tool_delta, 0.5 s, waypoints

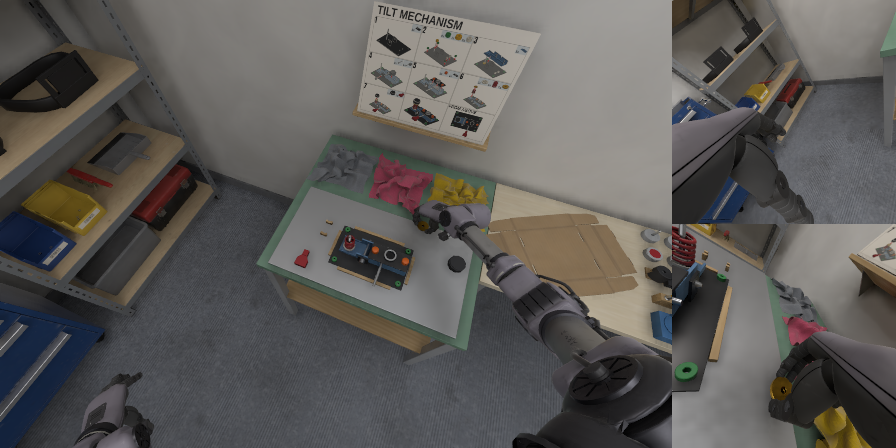R 300 874 495, -1 100 2, -58 -2 81, 30, tips 15 24 124, 22 67 125, 5 71 125, -11 40 62, -27 38 56. L -447 779 -23, 0 100 0, 58 0 -81, 96, tips 15 12 123, 26 -105 124, 5 -106 125, -16 -106 122, -40 -102 103. Base. Head -36 60. Camera 1668, 0 87 50, 100 0 0

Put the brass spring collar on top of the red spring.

R580529458500500500485t501512497i499494498m500492498r500501496l500501496 L500500500 B500500500 E500500
